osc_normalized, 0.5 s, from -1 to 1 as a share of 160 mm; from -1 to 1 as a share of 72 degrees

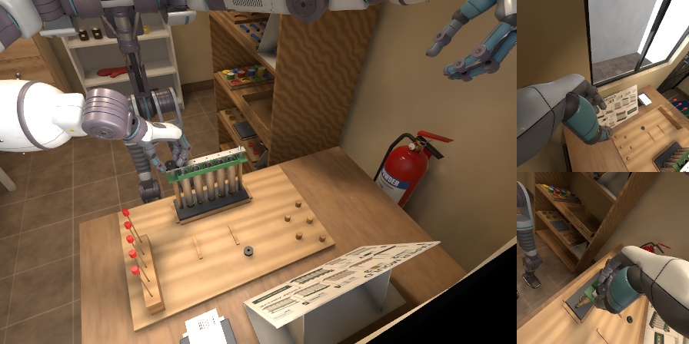R 511 12 246, 1 0 -100, -34 94 0, 28, tips 22 34 153, 34 83 154, 9 81 154. L 809 541 595, -26 -47 -85, -96 20 18, 42, tips 22 -27 153, 30 -89 155, 6 -89 154. Base. Camera 1145 -17 807, -63 32 -71, 41 91 4

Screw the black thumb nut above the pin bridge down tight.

[0.001, 0.001, 0.000, 0.002, -0.001, -0.129, 0.65, 0.002, 0.024, -0.008, 0.002, -0.011, 0.000, 0.000, -0.015, -0.008, 0.000, 0.000, 0.000, 0.000, 0.000, 0.000, 0.29, 0.000, 0.000, 0.000, 0.000, 0.000, 0.000, 0.000, 0.000, 0.000, 0.000, 0.000, 0.000]
